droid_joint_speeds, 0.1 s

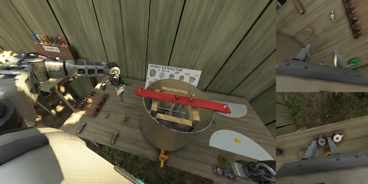R joints 52 61 -103 81 -106 43 19, 350 -394 22, 0 0 -100, -19 98 0, 38. L joints 71 63 -92 97 -101 73 3, 428 332 201, 0 0 -100, 54 84 0, 72. Torso joints 475. Base. Head 26 46. Camera 112 35 670, 62 31 -72, 44 -90 0

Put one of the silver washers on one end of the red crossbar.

[0.00, 0.00, 0.00, 0.00, 0.00, 0.00, 0.00, 1.00, 0.00, 0.00, 0.00, 0.00, 0.00, 0.00, 0.00, 0.35, 0.000, 0.000, 0.000, 0.00, 0.00, 0.00]
